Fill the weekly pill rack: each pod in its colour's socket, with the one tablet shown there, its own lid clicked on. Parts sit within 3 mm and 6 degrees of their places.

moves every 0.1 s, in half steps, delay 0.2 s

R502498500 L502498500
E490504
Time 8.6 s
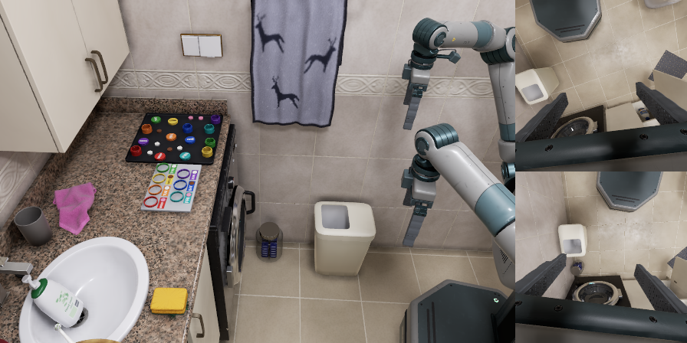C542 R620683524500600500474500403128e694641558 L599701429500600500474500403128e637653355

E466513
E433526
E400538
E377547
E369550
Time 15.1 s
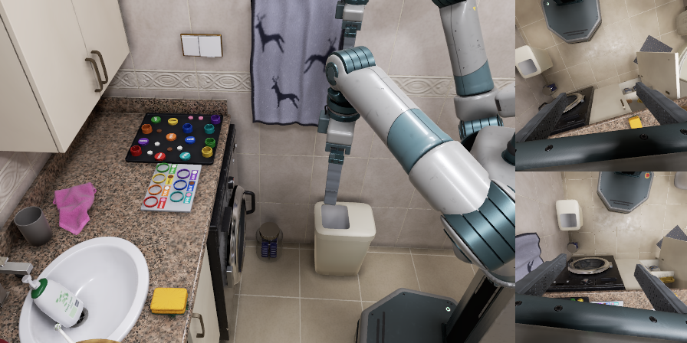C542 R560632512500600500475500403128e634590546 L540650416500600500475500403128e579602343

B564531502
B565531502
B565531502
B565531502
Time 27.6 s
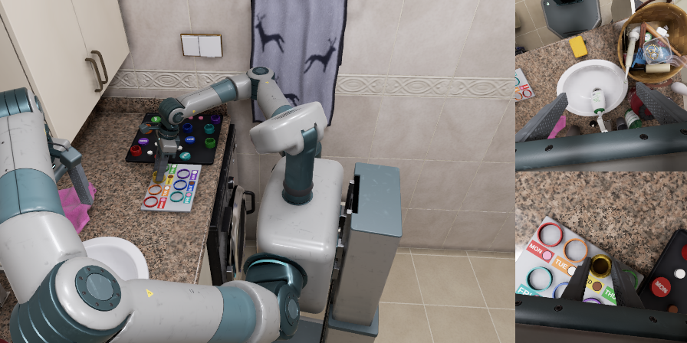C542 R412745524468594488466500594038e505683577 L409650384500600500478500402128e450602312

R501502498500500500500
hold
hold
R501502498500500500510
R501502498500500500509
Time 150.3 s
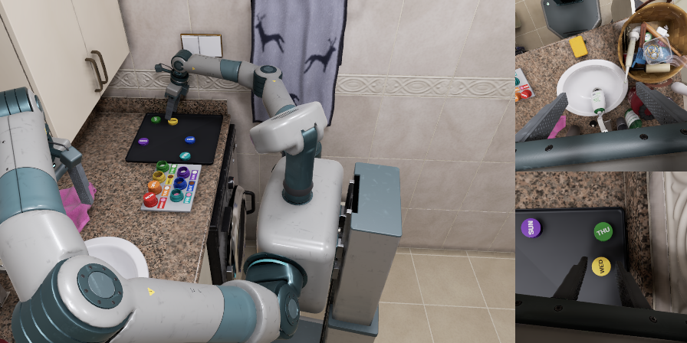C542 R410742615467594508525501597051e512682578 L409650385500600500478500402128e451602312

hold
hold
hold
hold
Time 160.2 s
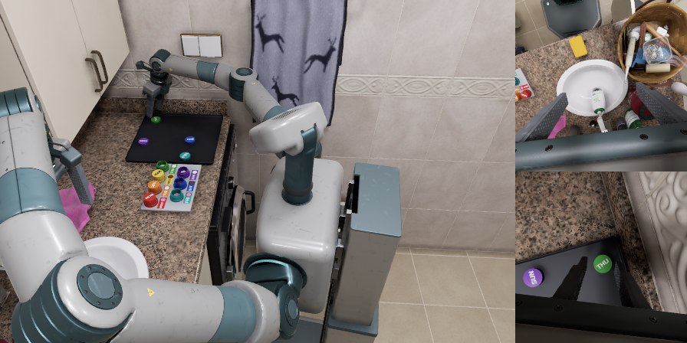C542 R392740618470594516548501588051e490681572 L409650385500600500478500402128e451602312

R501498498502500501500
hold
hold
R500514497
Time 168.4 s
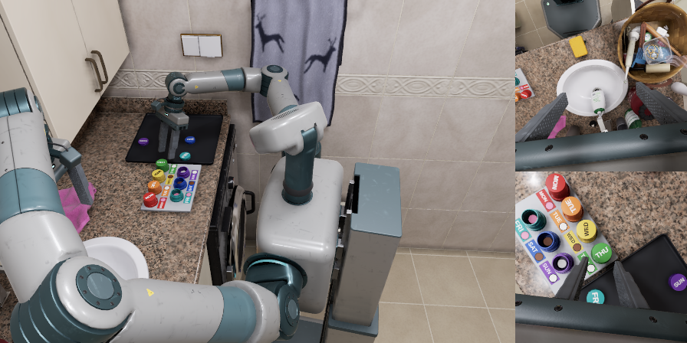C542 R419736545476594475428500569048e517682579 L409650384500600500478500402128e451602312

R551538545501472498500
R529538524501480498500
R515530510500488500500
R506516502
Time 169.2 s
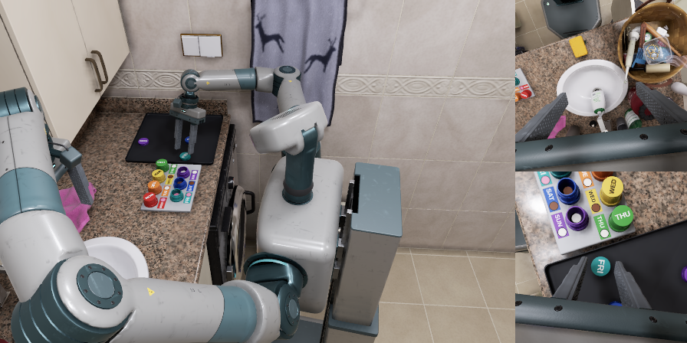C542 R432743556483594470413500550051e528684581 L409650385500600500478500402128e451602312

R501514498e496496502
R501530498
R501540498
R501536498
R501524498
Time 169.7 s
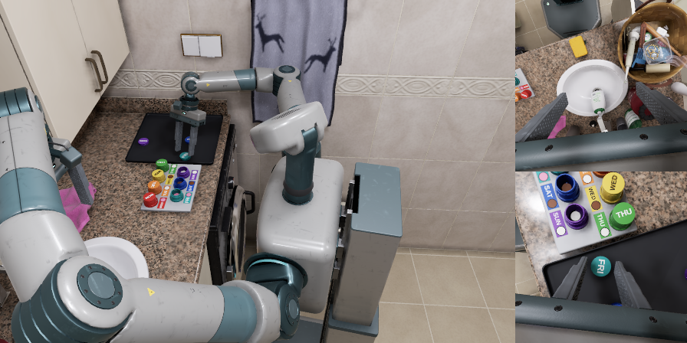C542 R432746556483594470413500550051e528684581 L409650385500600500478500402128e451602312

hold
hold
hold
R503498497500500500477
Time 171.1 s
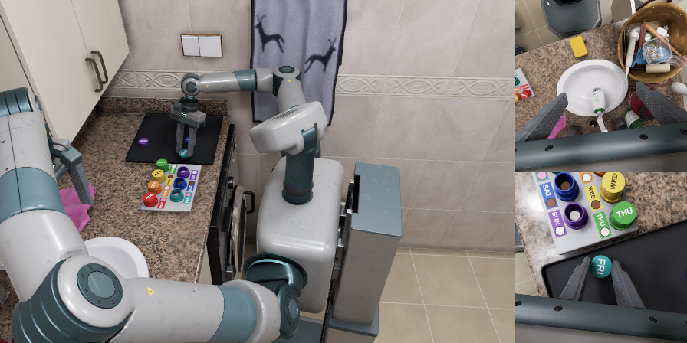C542 R431745556482594470414500551040e528684581 L409650385500600500478500402128e451602312

R503470386492520504500
R502486378492522506500
R503494373492522506500
R503496373491522508500e483498502
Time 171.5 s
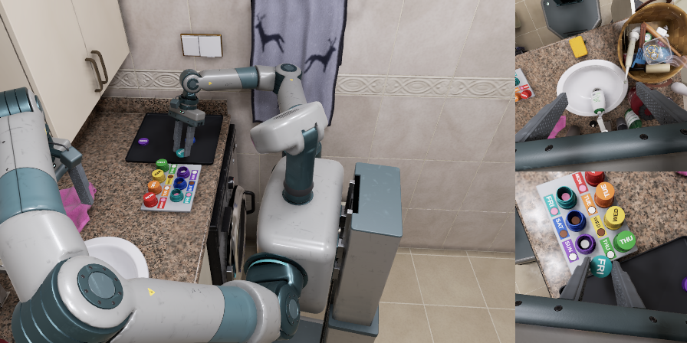C542 R432735542478593470418500558040e529682581 L409650384500600500478500402128e451602312

R503498373489522507500e472498500
R503500376489522507500e466498498
R504504387492520506500
R503510404493516505500
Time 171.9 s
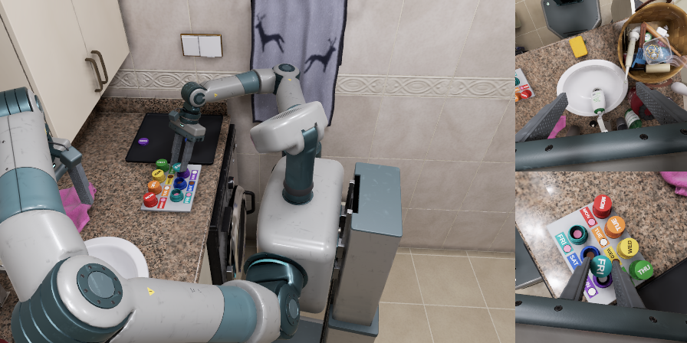C542 R432735521471591470427499568040e527682580 L409650385500600500478500402128e450602312

R503514433496512505500
R503518456
R503514477499504502500
hold
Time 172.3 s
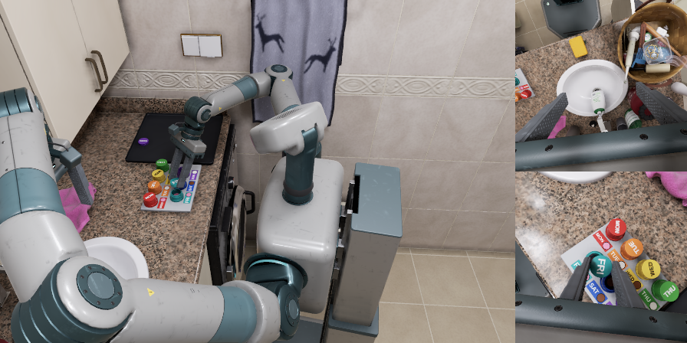C542 R432736504465588470435500576040e520683580 L409650384500600500478500402128e450602312

hold
hold
hold
R501506498
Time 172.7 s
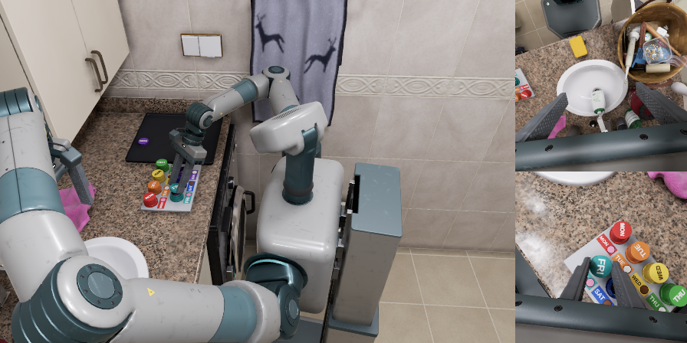C542 R432739502464588470436500577040e519683580 L409650384500600500478500402128e451602312

R501514498
R500518497
R500512497
R497506495
R494502492
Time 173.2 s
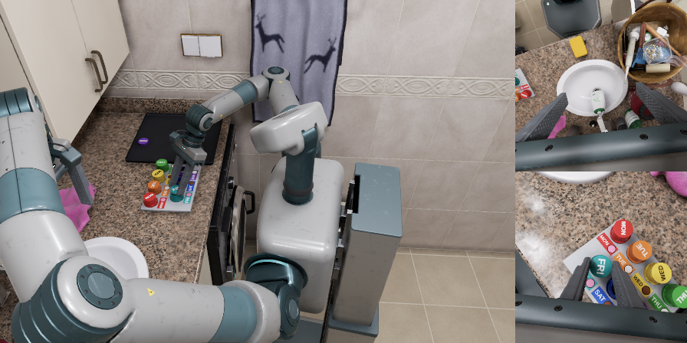C542 R432741501464588470436500577040e519684580 L409650384500600500478500402128e451602312

R494502492505500494500
R497504495510500488500
R498508496514500483500
R500514497515500484500
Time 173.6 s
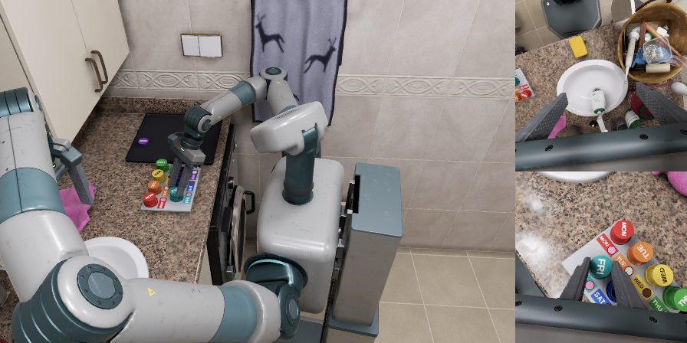C542 R431742501465589471436500577040e517685579 L409650385500600500478500402128e451602312

R501518498512500489500
R503524500
R503526500
hold
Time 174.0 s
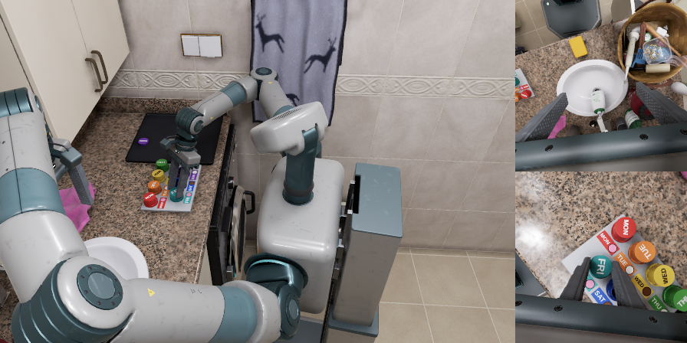C542 R431743501473594478436499577040e508684578 L409650384500600500478500402128e450602312

R503512500
R503500500
R503498500
hold
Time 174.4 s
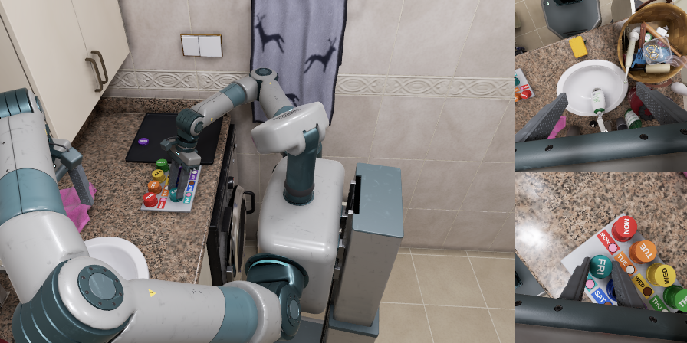C542 R431744501473594478436499577040e507684577 L409650384500600500478500402128e450602312

hold
hold
hold
hold
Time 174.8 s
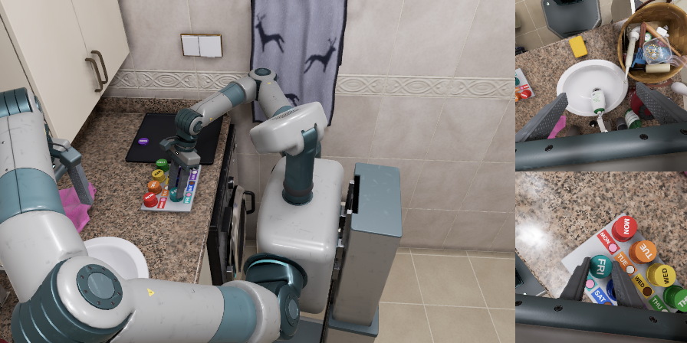C542 R431743501473594478436500577040e507684577 L409650384500600500478500402128e451602312

R501498498501500498510
R501498498501500498508
hold
R501498498500500500500
R502486501
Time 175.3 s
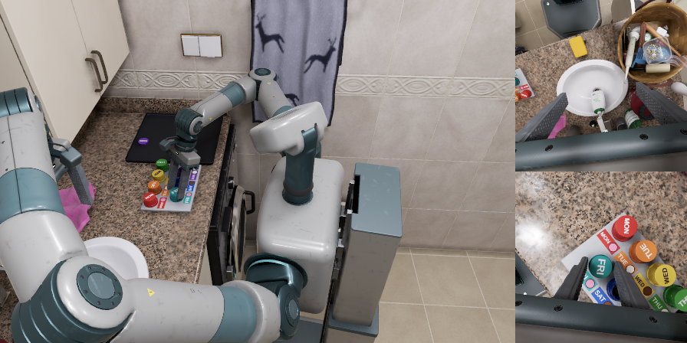C542 R431744501474594478436500577048e507684577 L409650384500600500478500402128e451602312

R502466507e506482502 Le497502503
R502452530e523476506
R502450567
R504462602
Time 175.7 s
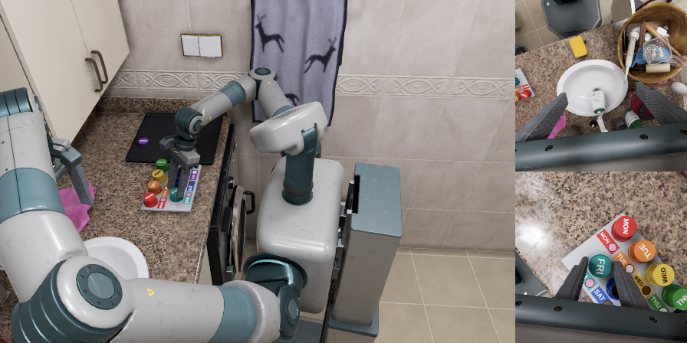C542 R431742501474594478436500577048e507683577 L409650384500600500478500402128e451602312

R505476626
R507490637500500500503
R506496642
R506498642
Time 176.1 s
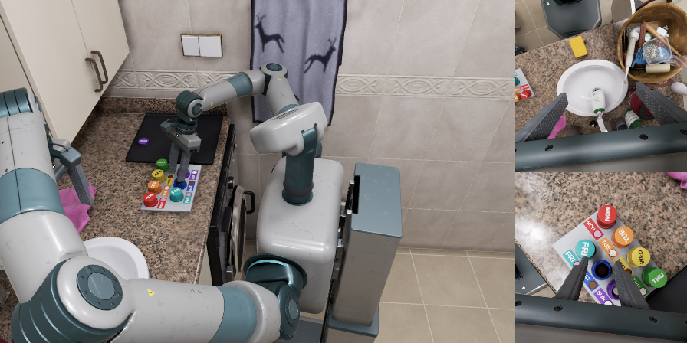C542 R431735516474594478436500577048e518681580 L409650384500600500478500402128e451602312

R504498643
R506498642
R506498642
R506498642
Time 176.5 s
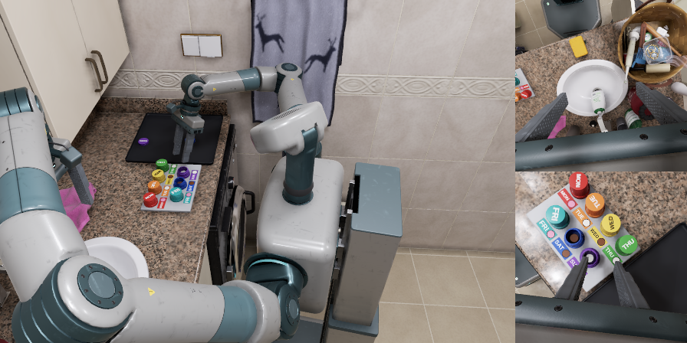C542 R432735540474594477436500577051e530681581 L409650385500600500478500402128e451602312

R506502642
R504512630
R504524612
R504534581e493500499 Le499500504
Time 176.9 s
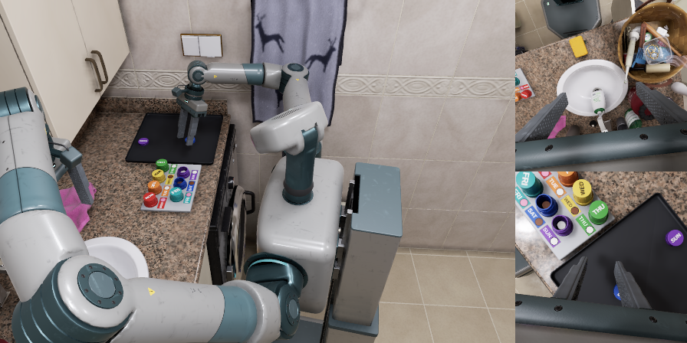C542 R433735565474594477436501576051e535682581 L409650385500600500478500402128e451602312

R502538548
R501532521
hold
hold
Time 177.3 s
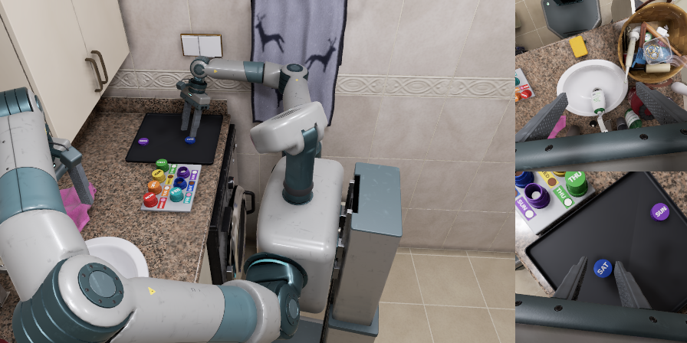C542 R433740581474594477436501577051e535682581 L409650385500600500478500402128e451602312

hold
hold
R501514498
R501532498
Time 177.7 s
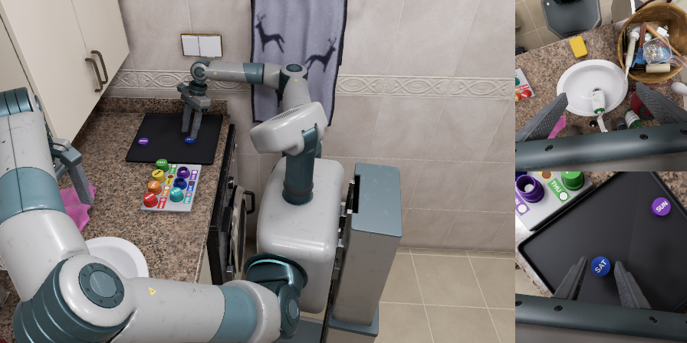C542 R433743582474594478436500577051e535682581 L409650385500600500478500402128e451602312

R501540498
R501536498
R501522498
hold
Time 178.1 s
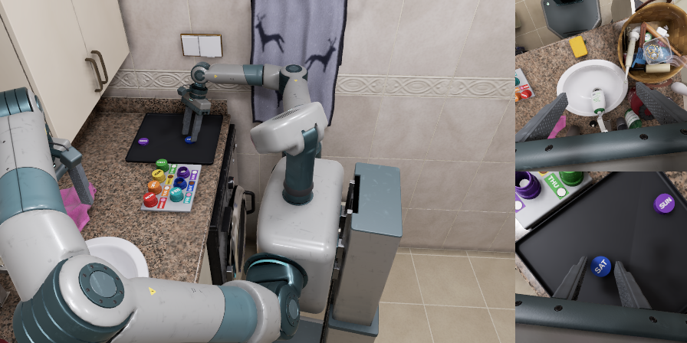C542 R433747582474594478436500577051e534683581 L409650385500600500478500402128e451602312

hold
hold
R501498498500500500477
hold
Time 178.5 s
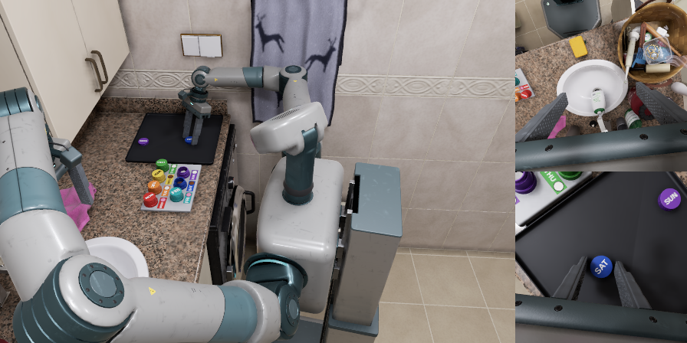C542 R433750582474594478436500577051e535684581 L409650385500600500478500402128e451602312

hold
hold
R500494497
R501474496
R501450493
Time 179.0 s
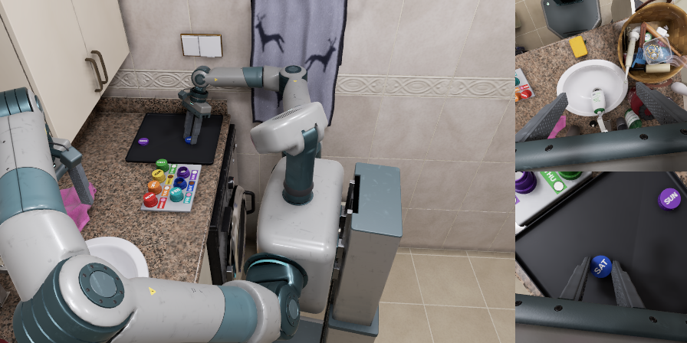C542 R433750582474594478436500577040e534684581 L409650385500600500478500402128e451602312

R501426470499500502500
R503418443
R502430406496500505500
R501454379495500506500
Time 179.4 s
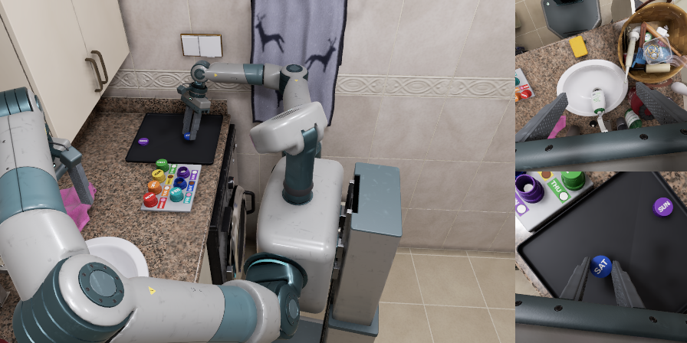C542 R433742579473594478436500577040e535683581 L409650385500600500478500402128e451602312

R501476364494500508500
R501490356492498506500
R501496354492498506500
R502498352492498506500
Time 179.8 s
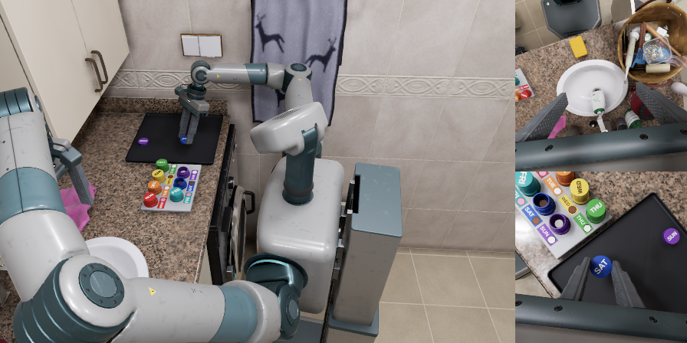C542 R433735560470592477436499577040e537682581 L409650384500600500478500402128e451602312

R502500352492500506500e477498502
R503500355492500506500e472496500 Le492504501
R502504368492500506500
R503508386492498506500
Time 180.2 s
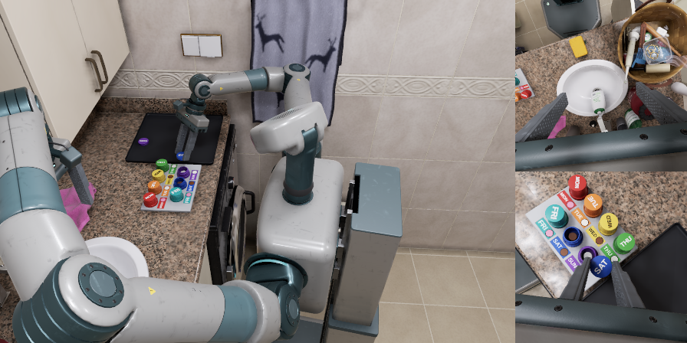C542 R433735536467590473436499577040e536682581 L409650385500600500478500402128e451602312

R500516418
R502520447
R502516473499500502500
hold
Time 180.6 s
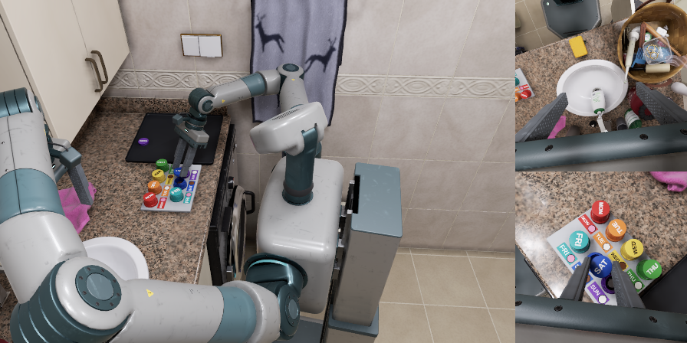C542 R433737518464588470436500577040e531682581 L409650384500600500478500402128e450602312

hold
R503498497
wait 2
R501506498
R501514498
